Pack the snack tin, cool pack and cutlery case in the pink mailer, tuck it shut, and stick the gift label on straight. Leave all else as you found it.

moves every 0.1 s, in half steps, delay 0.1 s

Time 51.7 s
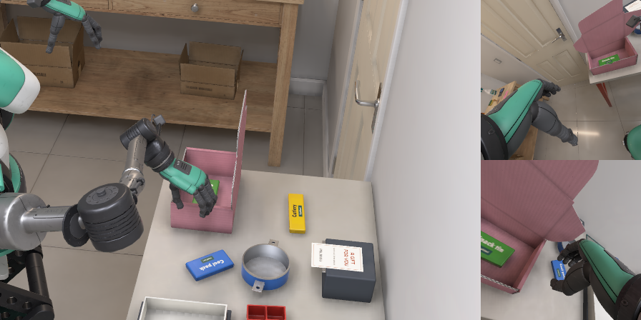C537 R486769566507600499599493485042t515518625i521575625m504575625r488576622l473577609e454708485 L406716648500600500406500466096t515512623i521394624m504394625r487393622l472396602e335722683

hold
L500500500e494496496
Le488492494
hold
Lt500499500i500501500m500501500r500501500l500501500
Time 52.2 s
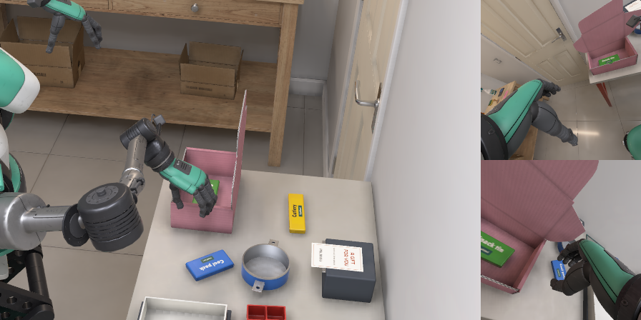C537 R486769566507600499599493485042t515518625i521575625m504575625r488576622l473577609e454708486 L407716648500600500406500466096t515512623i521394624m504394625r487393622l472396602e333721682

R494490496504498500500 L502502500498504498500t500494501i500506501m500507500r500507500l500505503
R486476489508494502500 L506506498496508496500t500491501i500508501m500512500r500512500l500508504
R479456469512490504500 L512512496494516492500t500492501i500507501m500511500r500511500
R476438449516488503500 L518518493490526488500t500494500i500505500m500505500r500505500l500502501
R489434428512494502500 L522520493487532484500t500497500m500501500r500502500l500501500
